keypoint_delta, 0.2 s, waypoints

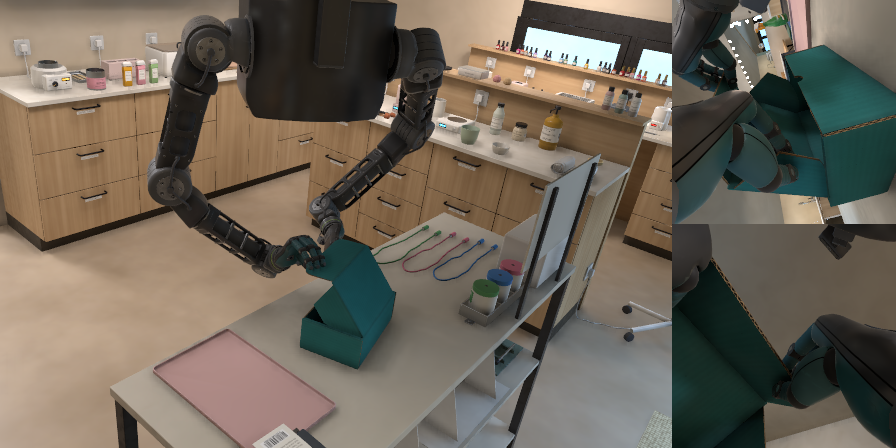R 34 707 1187, 58 6 -81, 7 -100 -2, 0, tips 15 40 124, 21 52 125, 3 52 125, -13 50 122. L 137 781 1311, 79 34 -52, 51 11 85, 2, tips 15 -32 124, 20 -48 124, 5 -50 123, -12 -51 120. Base. Camera 1770, 5 45 89, 99 -11 0

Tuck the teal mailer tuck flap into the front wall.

R503502499500495500499495500t504532484i498483492m501493496r502493497 L498497514498501495491502488t501500500i500498500m500498500r500498500 B500500500
